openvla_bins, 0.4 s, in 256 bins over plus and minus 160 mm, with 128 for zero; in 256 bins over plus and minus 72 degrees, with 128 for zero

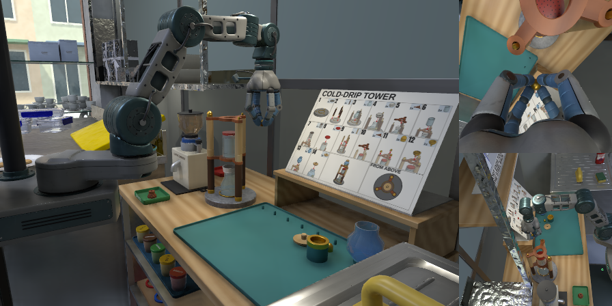R 109 -106 1049, 1 97 22, 94 -8 34, 15, tips 0 -16 157, 17 0 157, 0 18 157, -17 0 157. Base. Camera 1192, 0 -97 -23

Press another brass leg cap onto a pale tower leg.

101 83 179 128 142 131 1 128 129 127 128 128 128 127 127 127 128 128 129 128 128 128
